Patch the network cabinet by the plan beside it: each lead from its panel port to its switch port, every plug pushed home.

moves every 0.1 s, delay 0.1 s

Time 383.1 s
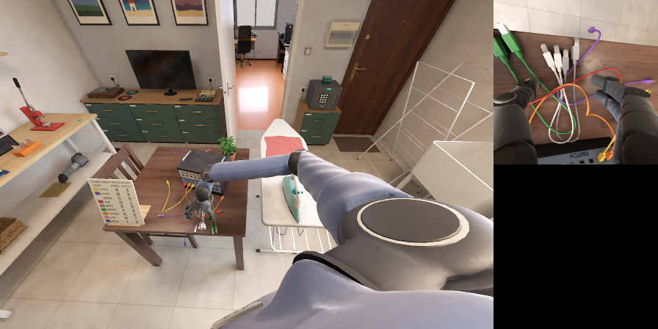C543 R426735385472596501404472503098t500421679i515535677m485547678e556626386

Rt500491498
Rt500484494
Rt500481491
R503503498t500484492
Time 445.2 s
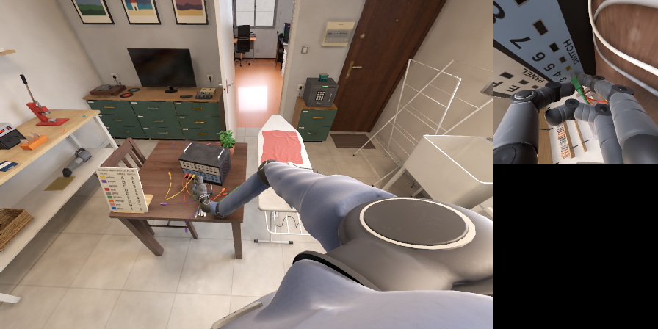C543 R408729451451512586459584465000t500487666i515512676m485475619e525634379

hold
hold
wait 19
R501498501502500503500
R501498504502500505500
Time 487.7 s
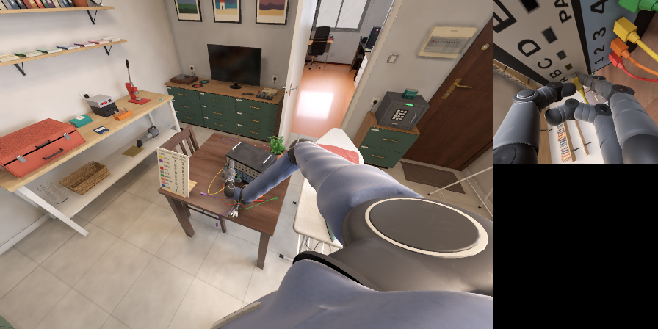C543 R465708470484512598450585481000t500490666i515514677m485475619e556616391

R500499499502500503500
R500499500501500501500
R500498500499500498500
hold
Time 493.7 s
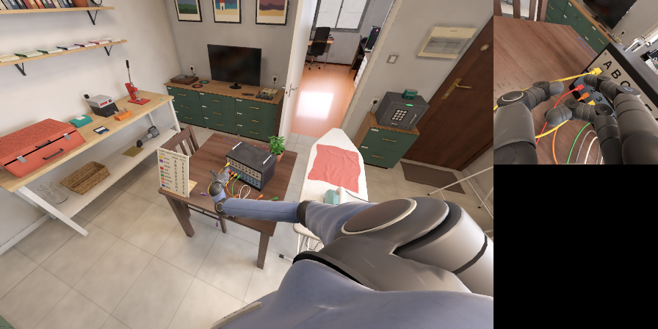C543 R457713456499542591586454522009t500467670i515523678m485475619e566665349

R499498498
hold
hold
hold
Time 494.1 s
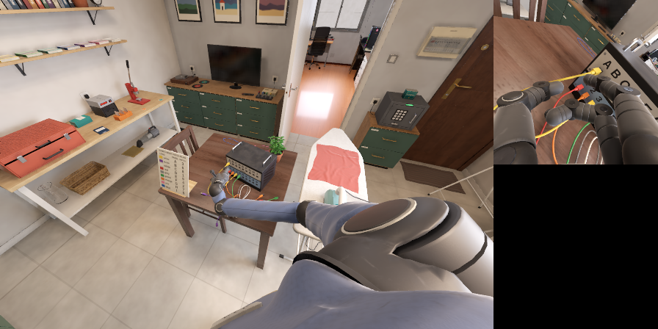C543 R457713455499541591586454521009t500467670i515523678m485475619e566665349

hold
R500498500
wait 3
Ri500512500m500503510
Rt500503500i500513501m500507513
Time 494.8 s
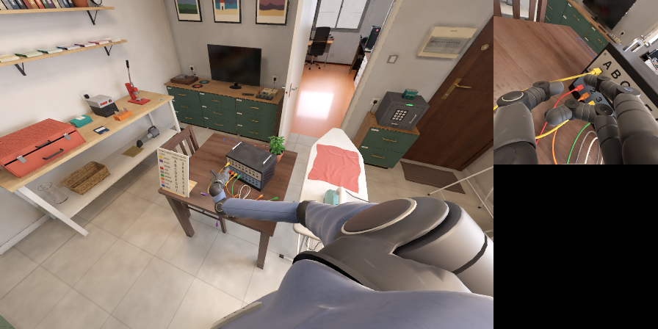C543 R457713456499541591586454521009t500467670i515523678m485475619e566665349

Ri500513501m500507513
Ri500514500m500508513
Ri500512499m500509512
Ri500509499m500510512
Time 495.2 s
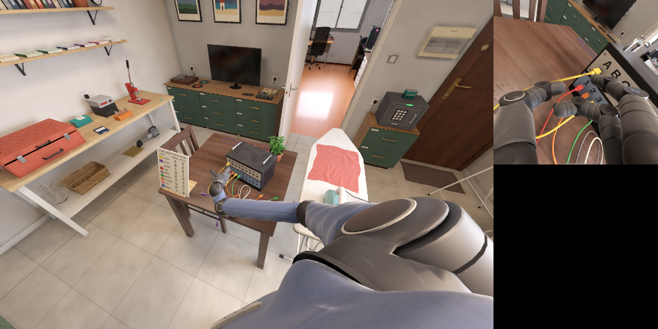C543 R457713456499541591586454521018t500470670i515540679m485483636e566665349

Rm500511511
Rt500501499i500502500m500512511
Rm500512510
Rt500501499m500513510
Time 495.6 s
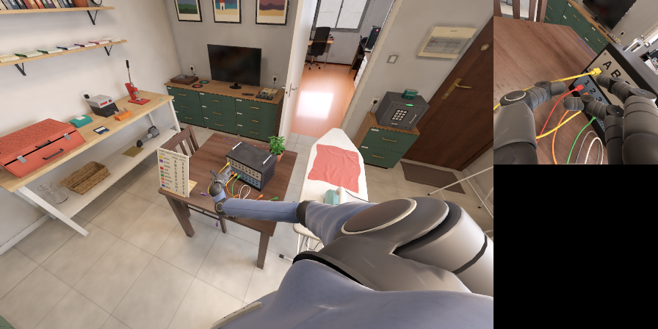C543 R457713456499541591586454521028t500471669i515546678m485496650e566665349

Rt500501499m500514509
Rt500501499m500514509
Rt500490500m500492501
Rt500501499m500508506
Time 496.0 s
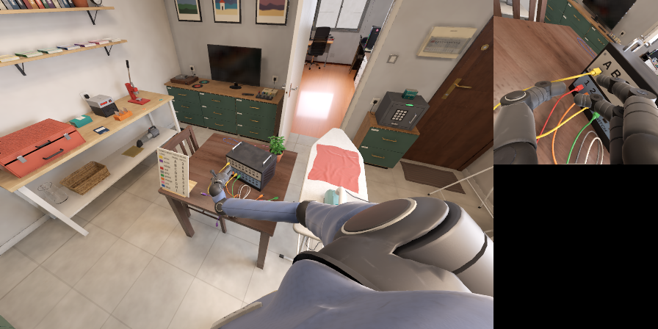C543 R457713456499541591586454521035t500471668i515546678m485512662e566665349

Rm500516507
Rt500502502m500516507
Rt500493507m500517506
Rm500515505
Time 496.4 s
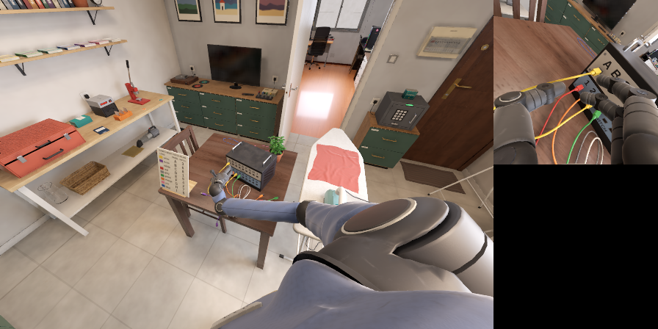C543 R457713456499541591586454521042t500470669i515546678m485522668e566665349

Rt500492506m500514504
Rm500510504
Rm500508503
Rm500506503
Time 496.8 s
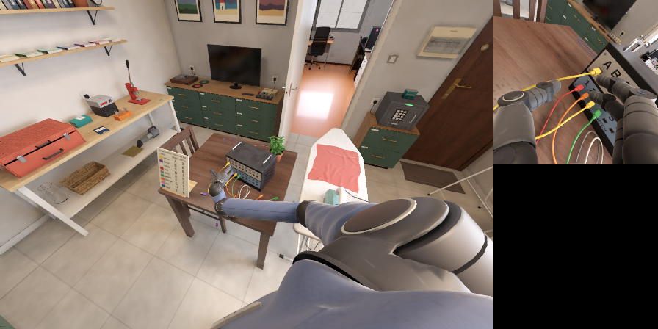C543 R457713456499541591586454521059t500460677i515546678m485538674e566665349

Rm500506503
Rm500506503
hold
Rt500508500
Rt500515501
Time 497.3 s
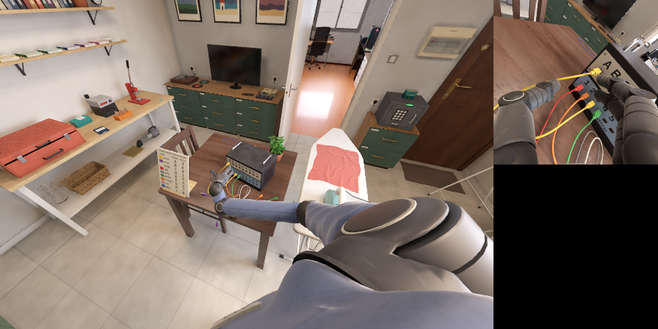C543 R457713456499541591586454521062t500462677i515546678m485547678e566665349

Rt500515501
Rt500515500
hold
Rt500506499
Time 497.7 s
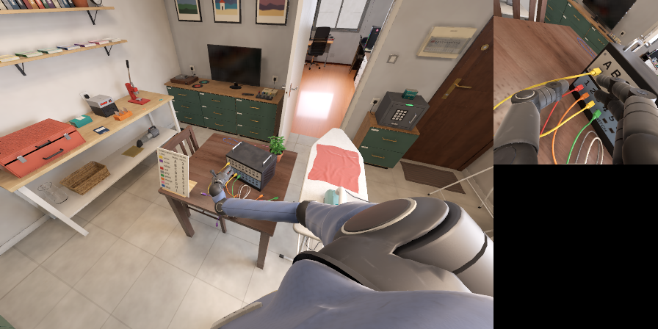C543 R457713456499541591586454521044t500480677i515546678m485547678e566665349

hold
hold
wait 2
R493497508
R487496516
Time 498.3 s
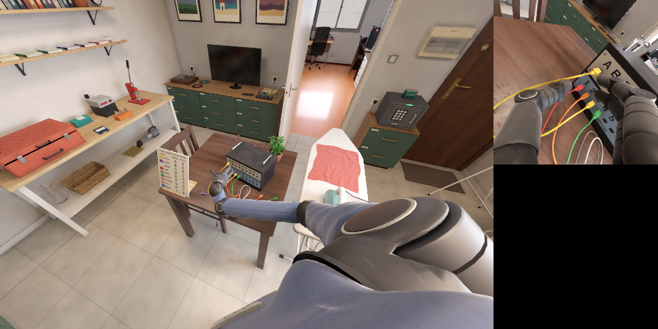C543 R456713457499541591586454521042t500482677i515546678m485547678e565665349

R487498515
R489502508e489500503
R491505504e491500501
R493505504e492501500
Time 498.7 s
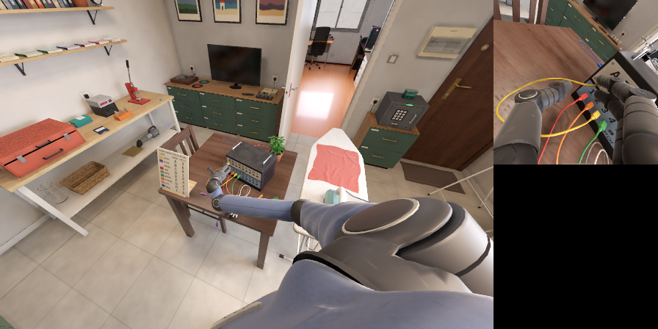C543 R451714462500541591586454521042t500482677i515546678m485547678e559665350

R497502503
R501499503
R503498503
R503498502
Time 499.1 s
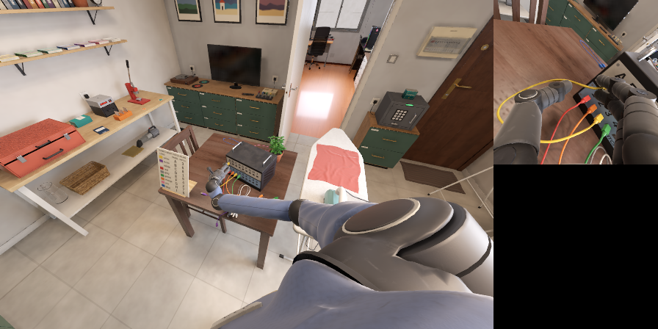C543 R451715464500541591586454521042t500482677i515546678m485547678e559665351

R502498501
R501498501
R501498500
R501497500i500501500
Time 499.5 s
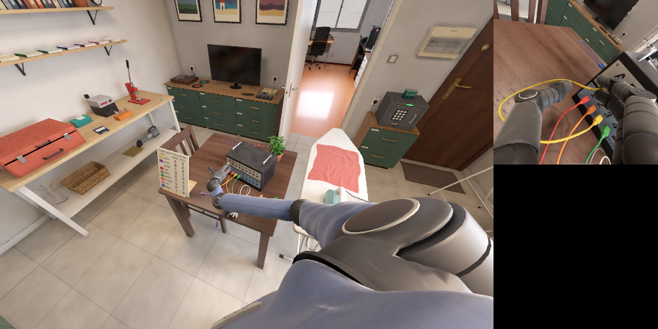C543 R452715465499541591586454521041t500482677i515546678m485546678e559665351

R502497500
R502496500i500502500m500502499
R502496499i500504500
R502496500m500505500
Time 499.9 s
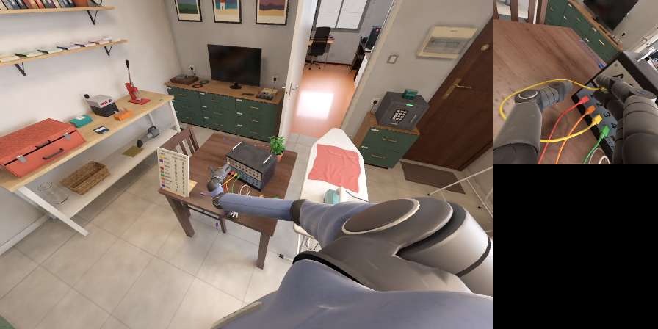C543 R452714465499541591586454521040t500482677i515545678m485545677e560665351

R502498501i500506501m500506501
R503498502
R503499503
R504499504i500501500m500502501
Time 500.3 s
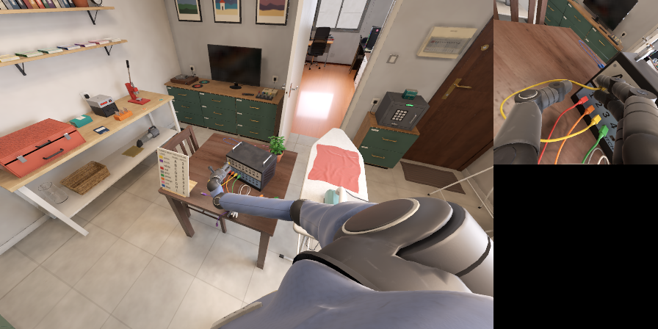C543 R452714465500541591586454521041t500482677i515546678m485545678e560665351

R505499504i500502500m500503501
R505499504i500504500m500505501
R505499503i500508501m500510501
R505498503i500512501m500514501
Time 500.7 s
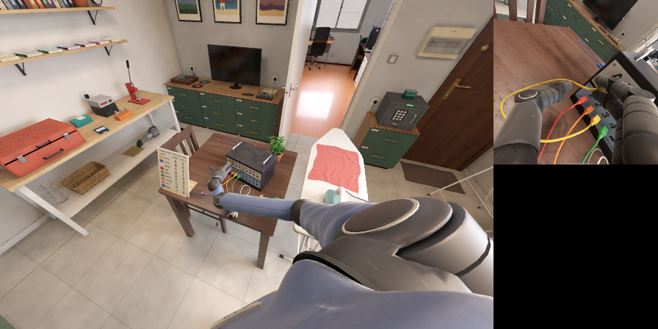C543 R453714466500541591586454521038t500482677i515542677m485542678e560665351

R504497504i500515501m500517501
R504496505
R503497506
Ri500502501m500503500
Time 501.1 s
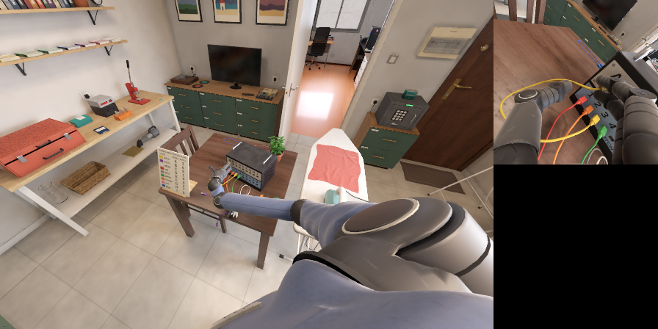C543 R453714466500541591586454521042t500482677i515546678m485546678e560665351

R502498505i500502501m500503499
R502499504
R502500503i500505502m500507500
R503501502i500508502m500510501
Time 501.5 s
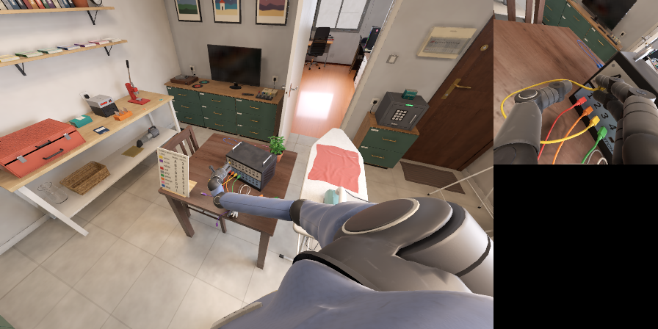C543 R453714467500541591586454520039t500482677i515544678m485544677e560665351

R503500502i500510502m500513501
R504499502
R504498503
R504497503
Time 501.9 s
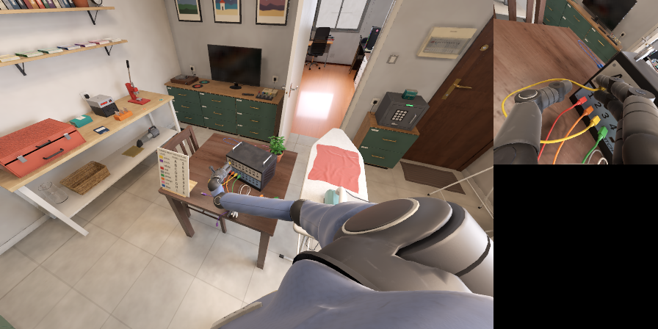C543 R454714467500541591586454521041t500482677i515545679m485546678e560665351

R503497503
Re504497503
hold
hold
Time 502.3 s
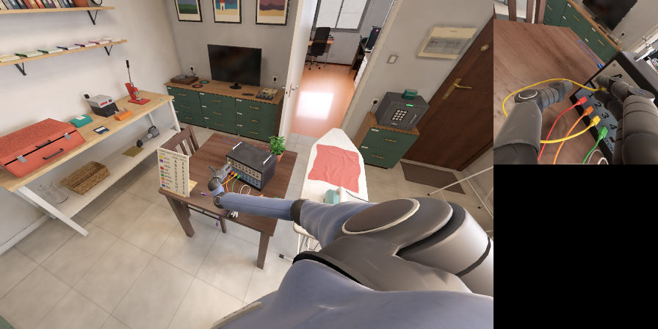C543 R453714466500541591586454521041t500482677i515545679m485546678e561665351

R499498497
R496497491
R500491485i500500498m500499500
R507487481m500492500
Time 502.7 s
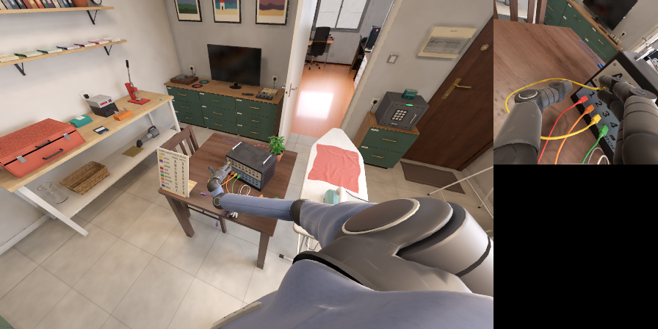C543 R453713463499541591586454521048t500482677i515551679m485554678e561665350

R510491479i500495498m500492500e514499498
R508498479m500497500e511500497
R504501486
R501500493i500500501
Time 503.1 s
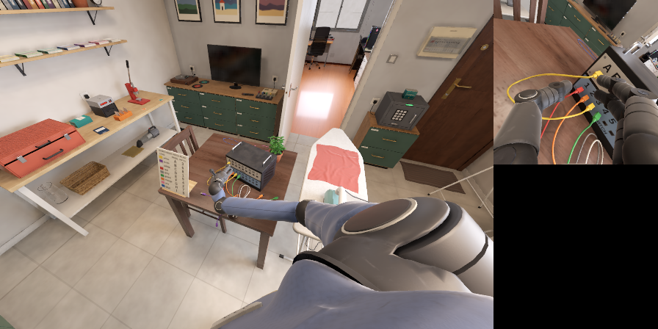C543 R456712456499541591586454522042t500482677i515547677m485546678e566665350

R500499497
hold
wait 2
Rt500485500i500486500m500486500
Ri500488501m500483498
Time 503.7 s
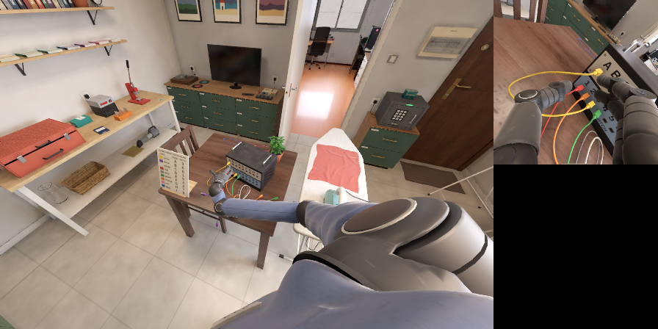C543 R456712455499541591586454521042t500482677i515546678m485546678e566665349

Rt500485500i500488501m500481497
Rt500488500i500488501m500482496
Ri500488500m500482495
Ri500487499m500482494
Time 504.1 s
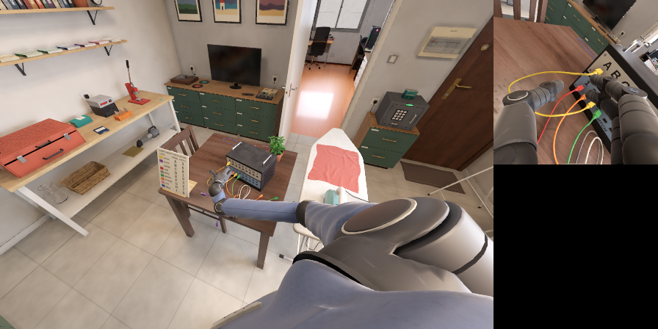C543 R456712455499541591586454521041t500463677i515531680m485524675e566665349

Ri500488499m500483493
Ri500492499m500484492
Rm500484491
Rm500485490
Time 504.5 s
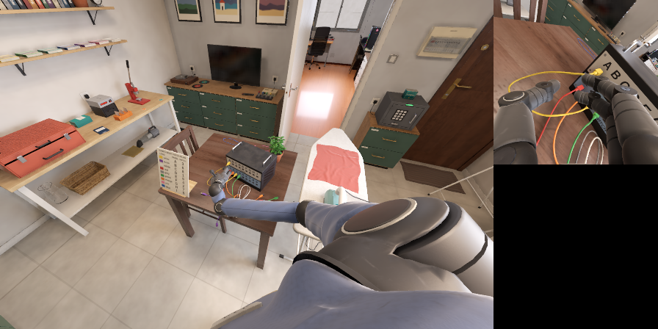C543 R456712455499541591586454521028t500460677i515518679m485503667e566665349

Rm500486490
Rm500486489
Rm500492493
Rm500489488
